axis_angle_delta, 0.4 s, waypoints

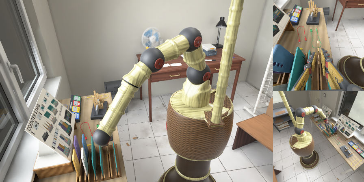R 578 142 48, 15 -69 -70, -98 -22 1, 17. Base. Camera 325 1002 871, 5 -86 -51, -100 -3 -6

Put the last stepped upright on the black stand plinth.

position: 0.8 -3.3 -4.0; rotation: 0.18 -0.28 0.94 0.1
base: 0.0 0.0 0.0
